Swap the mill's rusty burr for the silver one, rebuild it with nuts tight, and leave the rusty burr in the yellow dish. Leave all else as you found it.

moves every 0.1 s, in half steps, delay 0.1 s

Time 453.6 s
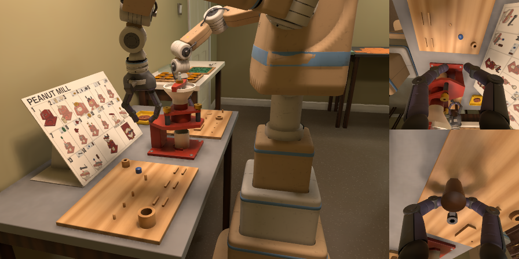C521 R486608576501600494596501528009t500485629i500511630e528503591 L463573458502599513401500515027t500525645i500481645e484476406

R503472497 L481562480502496501500t500501501i500497501
R501480498 L481564480t500503501i500491502e492558502
R502492500 L481560482500498500500t500505502
L486560483500498500500
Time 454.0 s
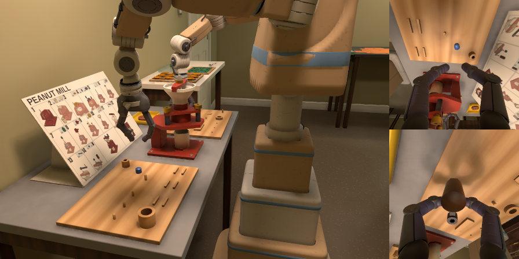C521 R486605576502600493596500528009t500485629i500511630e528501592 L458588453503599514401501513029t500524646i500479646e483487406

L489554490500498502500
R504496499 L494546493
L499540496
L501526498
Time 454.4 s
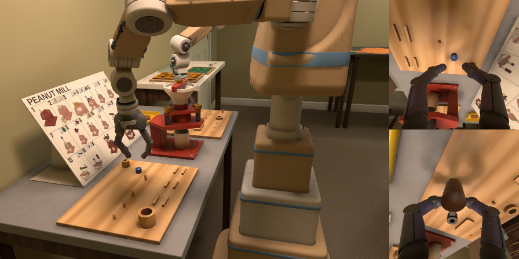C521 R487605576502600493596500528009t500485629i500511630e528501592 L456599452502599514401500512031t500524646i500476646e482495407

L502514500
hold
L502500500
hold
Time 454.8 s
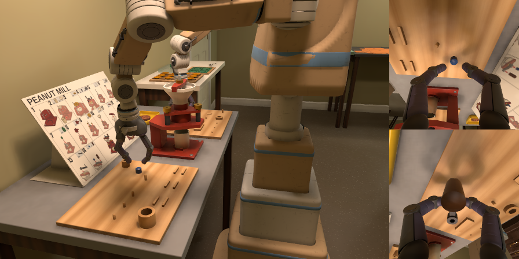C521 R487605576502600493596500528009t500485629i500511630e528501592 L456601452502599514401500512031t500524646i500476646e482496408

hold
hold
hold
L502496500
L502496501
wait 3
R503484497
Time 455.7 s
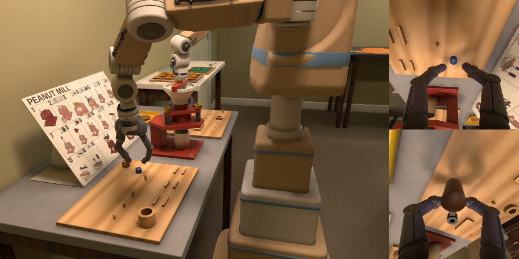C521 R487605576502600493596500528009t500485629i500511630e528501592 L456601452502599514401500512031t500524646i500476646e482496408

R502466493
R503444479500502500500
R505426462500504500500
R506414447500506500500
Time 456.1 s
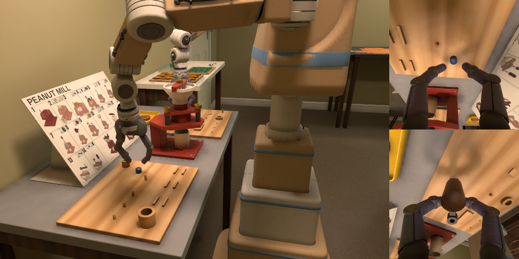C521 R487594572501600493596501526009t500485630i500510630e529494593 L456601452502599514401500512031t500524646i500476646e482496408

R504408439502506500500
R505406435502506500500
R504406433501506498500
R505406429500506498500
